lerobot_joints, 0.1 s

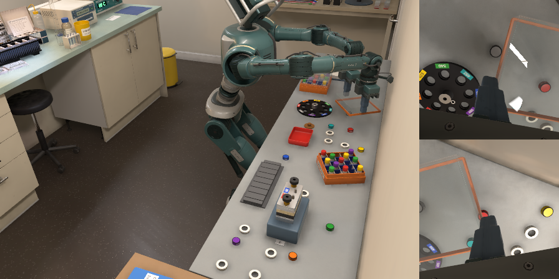R joints 111 34 -114 75 108 -83 12, 560 -233 115, 2 -2 -100, 41 -91 3, 0. L joints 93 -7 -83 58 89 -98 90, 494 -90 112, -1 2 -100, 42 -91 -2, 0. Torso joints 338. Base. Camera 367 -1740 915, -25 80 -55, 96 27 -5
{"right_j1.pos": 110.8, "right_j2.pos": 34.1, "right_j3.pos": -114.0, "right_j4.pos": 74.7, "right_j5.pos": 107.9, "right_j6.pos": -83.3, "right_j7.pos": 11.8, "right_grip.pos": 0, "left_j1.pos": 93.3, "left_j2.pos": -7.3, "left_j3.pos": -83.3, "left_j4.pos": 58.3, "left_j5.pos": 89.4, "left_j6.pos": -98.1, "left_j7.pos": 90.3, "left_grip.pos": 0, "t1.pos": 338.4, "forward.pos": 0.0, "left.pos": 0.0, "turn_left.pos": 0.0}

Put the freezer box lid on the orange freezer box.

{"right_j1.pos": 110.7, "right_j2.pos": 33.7, "right_j3.pos": -113.6, "right_j4.pos": 75.1, "right_j5.pos": 108.9, "right_j6.pos": -83.4, "right_j7.pos": 12.1, "right_grip.pos": 0, "left_j1.pos": 93.5, "left_j2.pos": -7.9, "left_j3.pos": -83.1, "left_j4.pos": 57.8, "left_j5.pos": 89.2, "left_j6.pos": -97.3, "left_j7.pos": 90.1, "left_grip.pos": 0, "t1.pos": 338.4, "forward.pos": -0.8, "left.pos": -26.5, "turn_left.pos": -0.8}
